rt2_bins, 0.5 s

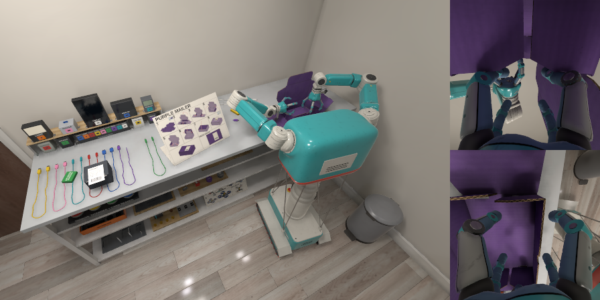R 422 -196 78, -4 -1 -100, -79 61 2, 98, tips 0 -56 123, 56 0 123, 0 56 123, -56 0 123. L 450 -49 109, 20 -97 -11, 66 22 -72, 73, tips 0 43 123, 42 0 124, 0 -44 123, -44 0 123. Base. Camera -615 736 973, 66 -19 -73, -28 -96 0

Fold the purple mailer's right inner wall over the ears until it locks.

0 128 128 143 128 128 128 58 128 128 128 128 128 128 128 128 128 128 128 128 128 128 128 128 128 128 95 128 130 128 130 128 128 128 128 128 128 128 128 128 128 128
